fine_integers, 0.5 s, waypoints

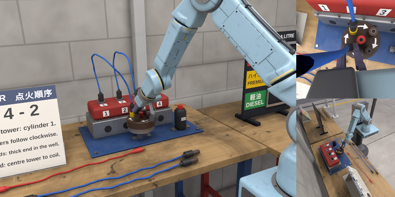R 303 -560 149, 24 -64 -73, -94 -35 0, 16. Base. Camera 615 354 489, -36 -89 -29, -92 38 -4
30306,-56034,14881,21244,-14665,8403,1643,0,0,0

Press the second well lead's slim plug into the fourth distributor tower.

30353,-56113,13427,21282,-14700,8367,44,-11,5,0
